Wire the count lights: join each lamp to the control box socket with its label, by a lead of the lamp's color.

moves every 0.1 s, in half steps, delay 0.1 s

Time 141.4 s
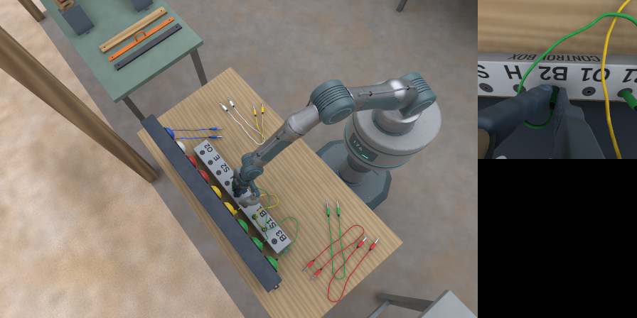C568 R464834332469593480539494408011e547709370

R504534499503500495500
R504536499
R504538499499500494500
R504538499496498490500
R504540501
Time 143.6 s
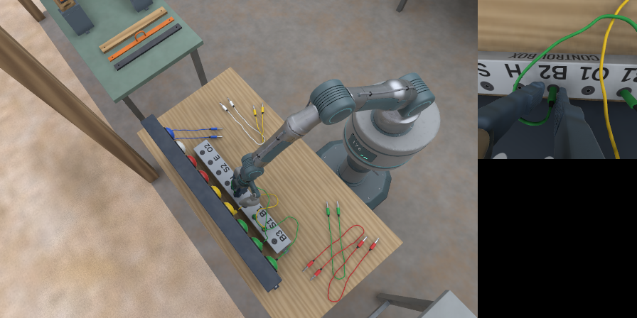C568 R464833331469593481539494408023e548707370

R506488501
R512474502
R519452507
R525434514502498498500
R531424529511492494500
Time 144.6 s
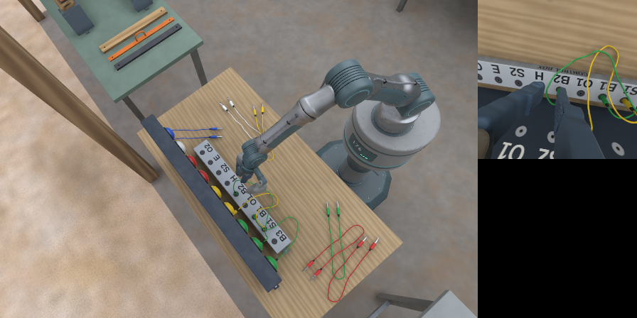C568 R473813346480598495552506415023e558692376

R519494578532480485500
R517496578530480485500
R517500578530480485500
R517502578530480483500
R515502579532480485500
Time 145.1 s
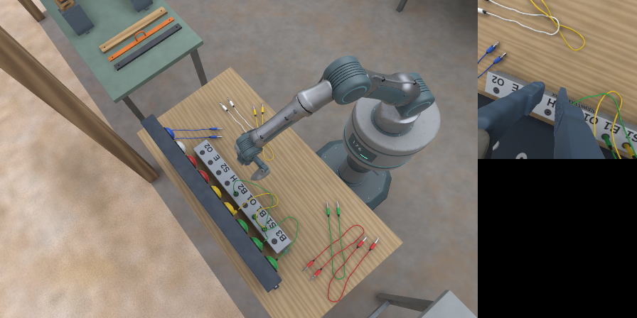C568 R477812366492598518568519429023e556693379

R515500579532480485500
R515502577530480485500
R513502577530480485500
R513504577530480485500
R513504577530480485500
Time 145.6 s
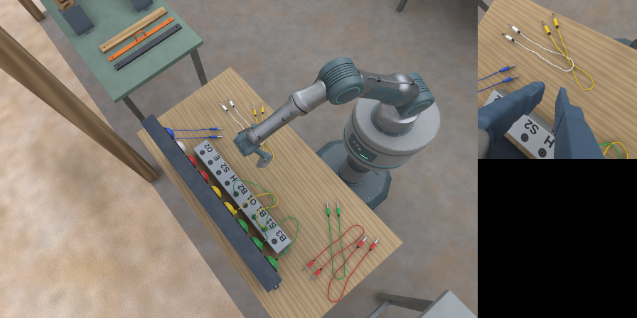C568 R480813386500591542582524448023e552697380

R513504577530478485500
R513504577530480485500
R512504575530480485500
R512504575530480485500
R512506575530480485500
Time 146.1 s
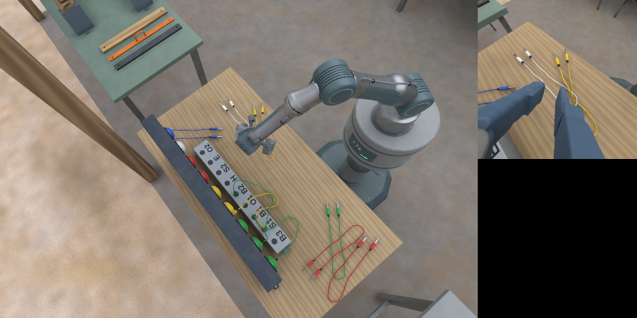C568 R482815406502577564593523471023e549701382

R512506575530480487500
R510508575530480487500
R510508575530480485500
R510510573530480485500
R512512571530480485500
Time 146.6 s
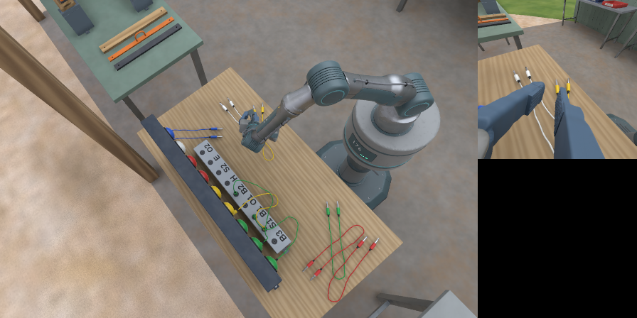C568 R484817426497558582599514493023e544707385

R512518571530480485500
R509528569528480485500
R507546556524484488500
R506560537517488493500
R505558517510494496500
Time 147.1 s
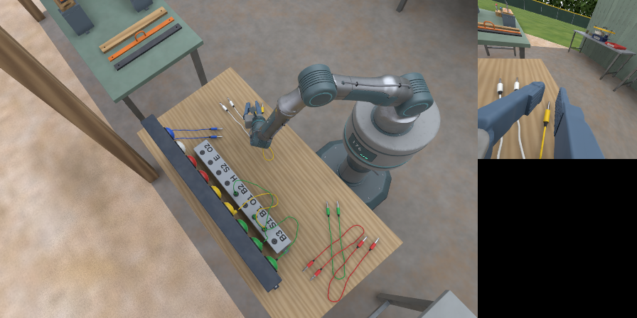C568 R486826442489538592599501511023e537720389

R503544506
R502530500
R502518500
R504508499
R504502499
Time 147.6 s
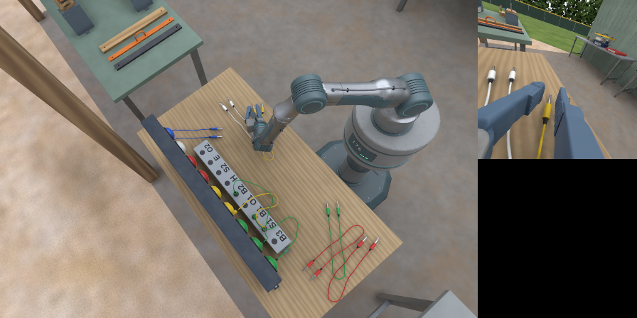C568 R486836444488535593599500513023e534727389

hold
hold
hold
R503504495500496502500
R505514491500494502500
R505522491500494500500
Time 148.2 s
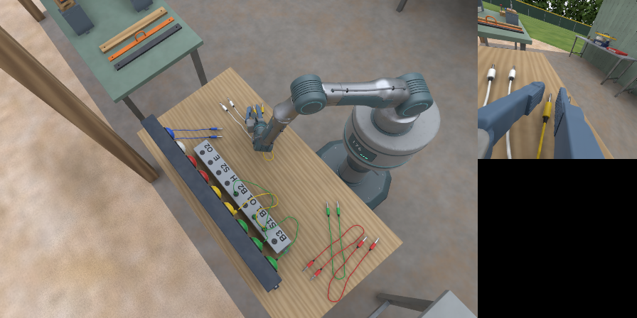C568 R486837443486536592599500515023e534728389

R503526495
R502524500
R502520502
R504512501
R504508499
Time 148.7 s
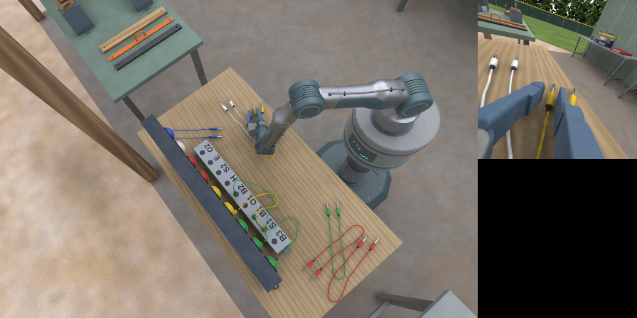C568 R487844443485536592599500516023e533733388

hold
hold
R502500498498500500477
hold
hold
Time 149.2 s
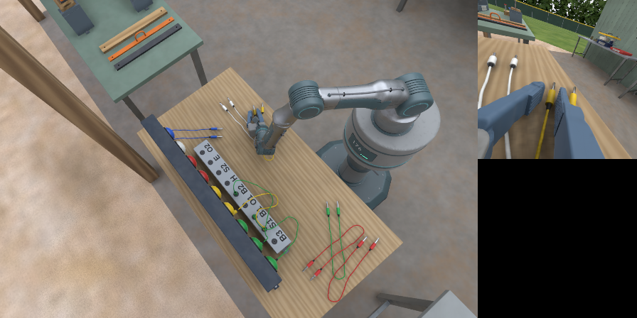C568 R487844443485536592599500516019e533733388

hold
hold
hold
hold
hold
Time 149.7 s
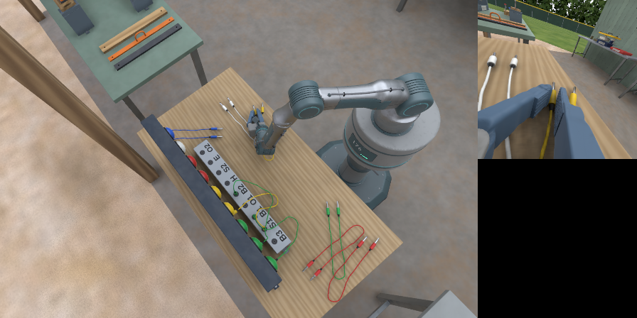C568 R487844443485536592599500516011e533733388

R502476500498500502500
R502448498499500504500
R499416492497500505500
R493400485495498505500
R483394472488494504500
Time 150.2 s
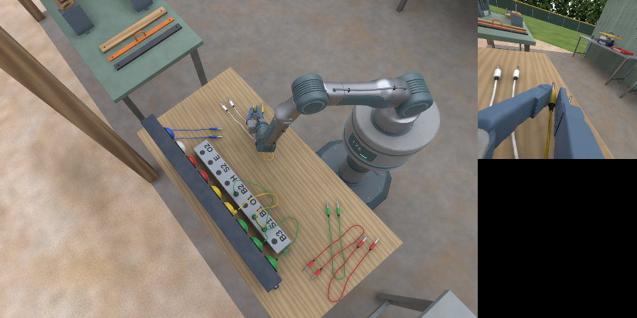C568 R486830441483537591598503517011e537720388

R477398461484490503500
R472400454480486501500
R472402456478484500500
R472400464476482500500
R475398470474482500500
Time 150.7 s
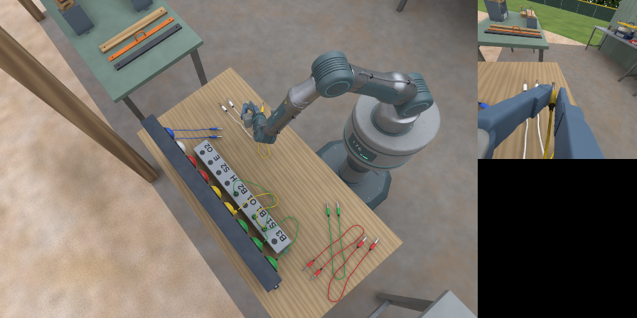C568 R479805431472553580595508529011e553694389

R478392477474482502500
R481390481476480504500
R481390485479478508500
R481390485479478509500
R482390489482476511500
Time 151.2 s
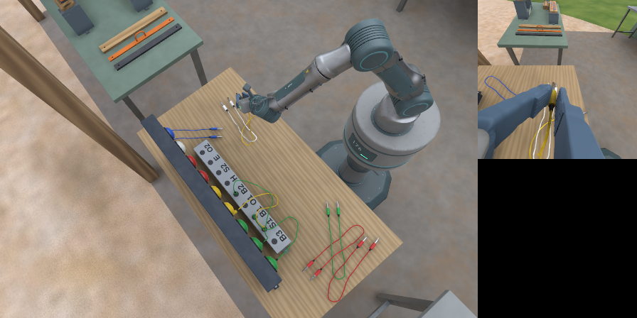C568 R473778426456566561588519543011e574674395

R480388491484476513500
R483386493488474514500
R482386491490474516500
R485386492493474517500
R483386493495474519500
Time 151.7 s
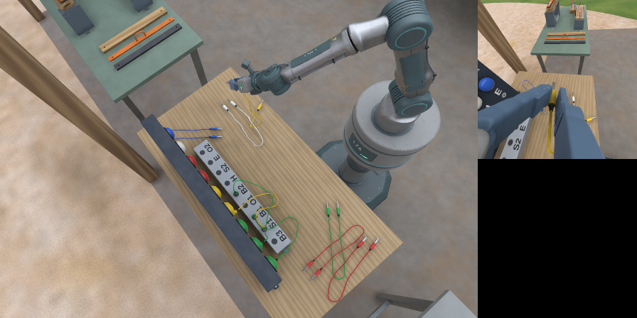C568 R467749423436565541573535558011e593663401

R485384494497474521500
R485384494500474522500
R487384494502474522500
R489388494504476524500
R489398496506478521500
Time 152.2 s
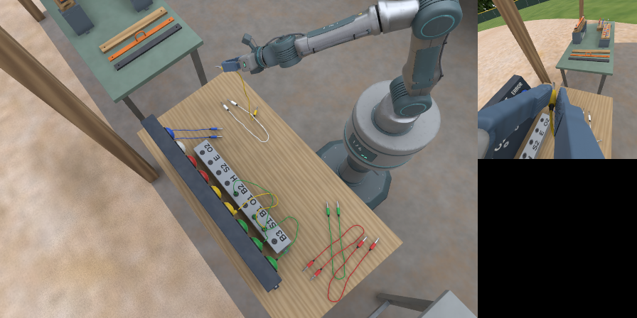C568 R463720422418551524550547573011e607659403

R491408495508482521500
R493418497507484519500
R495424497507486517500
R498426498507488517500
R498426498507488517500
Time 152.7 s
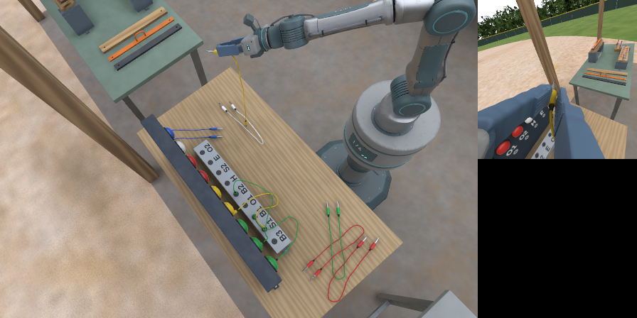C568 R460700421408536515532548582011e613658404

R500428498507490517500
R500430500507492515500
R502442500504494512500
R502456500504496510500
R502462500501498508500
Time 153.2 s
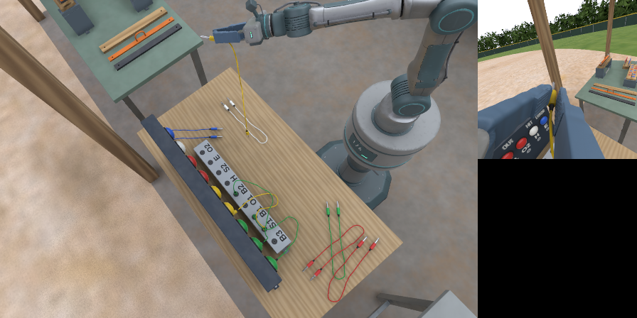C568 R459685420403524510520547586011e616657404

R502464500501498506500
R504458501503498508500
R504440501504498512500
R504426501504496513500
R504426499502498514500
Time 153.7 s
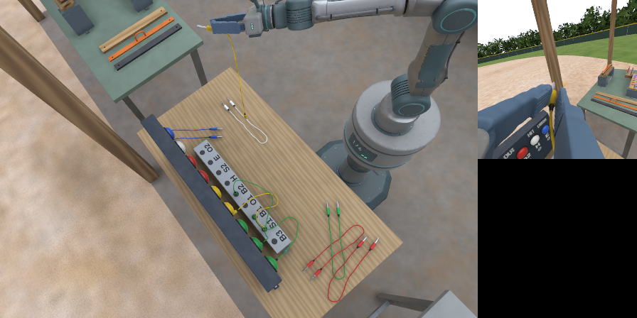C568 R459673420402515508515547587011e617657404

R504440499502498512500
R504462499
hold
hold
hold
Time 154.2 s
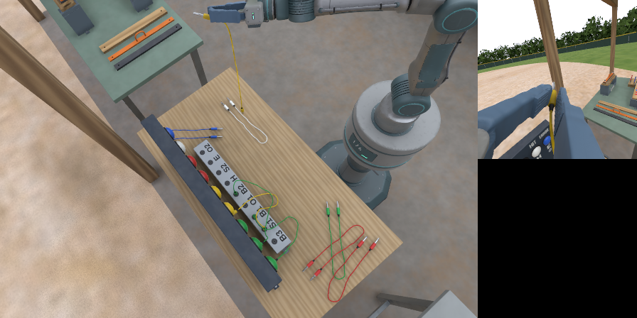C568 R459666420401510508512546588011e618657404

hold
hold
R506496499
hold
hold
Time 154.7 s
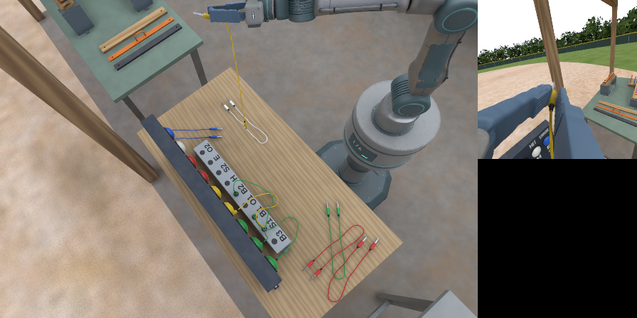C568 R459665420401510508512546588011e618657404

hold
hold
hold
hold
hold
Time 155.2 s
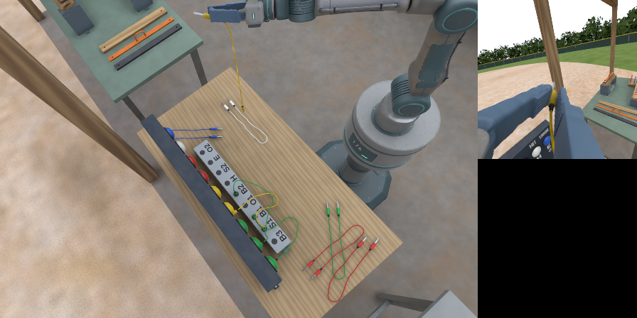C568 R459666420401510508512546588011e618657404

hold
hold
hold
hold
hold
